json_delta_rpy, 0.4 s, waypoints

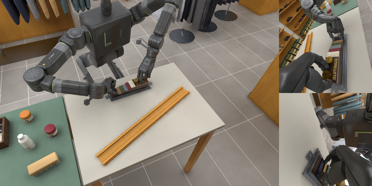R 366 -186 33, 16 60 -78, -96 26 0, 13, tips 14 27 124, 15 67 125, 6 43 73, -10 41 65, -21 40 59. L 416 -8 72, -1 1 -100, -34 94 1, 32, tips 15 -23 124, 24 -70 126, 6 -71 125, -10 -40 66, -22 -39 59. Base. Camera 1026 -526 872, -51 40 -76, 63 78 0

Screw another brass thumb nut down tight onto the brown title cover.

{"right": {"position": {"x": 0.3, "y": 0.0, "z": -4.3}, "rotation": {"roll": -0.4, "pitch": -0.1, "yaw": 0.0}, "grip": 0.12, "thumb": {"thumb_x": 0.9, "thumb_y": 1.0, "thumb_z": -0.5}, "index": {"index_x": 0.4, "index_y": -1.1, "index_z": -0.6}, "middle": {"middle_x": -0.3, "middle_y": 0.2, "middle_z": -0.5}, "ring": {"ring_x": -0.1, "ring_y": 0.0, "ring_z": -0.7}, "little": {"little_x": 0.6, "little_y": 0.1, "little_z": -0.8}}, "left": {"position": {"x": 1.2, "y": 0.6, "z": 1.1}, "rotation": {"roll": -0.5, "pitch": -0.3, "yaw": 6.0}, "grip": 0.32, "thumb": {"thumb_x": -0.2, "thumb_y": -0.1, "thumb_z": 0.0}, "index": {"index_x": 0.4, "index_y": -0.9, "index_z": -0.7}, "middle": {"middle_x": 0.0, "middle_y": 1.0, "middle_z": 0.0}, "ring": {"ring_x": 0.0, "ring_y": -0.2, "ring_z": 0.7}, "little": {"little_x": 0.8, "little_y": 0.8, "little_z": 0.7}}, "base": {"forward": -0.7, "left": 0.2, "turn_left": 0.0}}
